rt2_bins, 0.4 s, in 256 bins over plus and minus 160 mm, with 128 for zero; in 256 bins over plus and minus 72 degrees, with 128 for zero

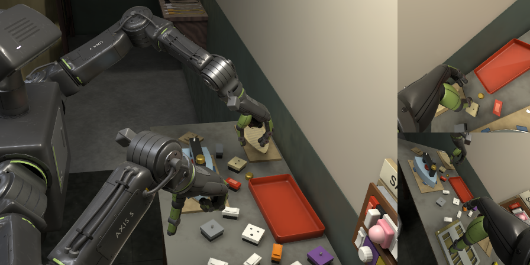R 376 -274 212, 0 1 -100, 82 57 0, 96, tips 15 -12 123, 23 106 124, 6 106 125, -10 40 66, -21 39 60. L 586 58 132, -1 0 -100, -100 1 1, 35, tips 15 -22 125, 24 -72 126, 6 -72 125, -10 -39 64, -22 -39 58. Base. Camera 271 -856 782, 15 82 -55, 99 -16 3

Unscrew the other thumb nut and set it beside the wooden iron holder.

0 128 128 128 128 128 128 0 128 128 128 128 128 128 128 128 128 128 128 128 128 128 128 107 122 144 127 128 62 161 128 128 128 128 128 128 128 128 128 128 127 129 128 128 129 128 128 128
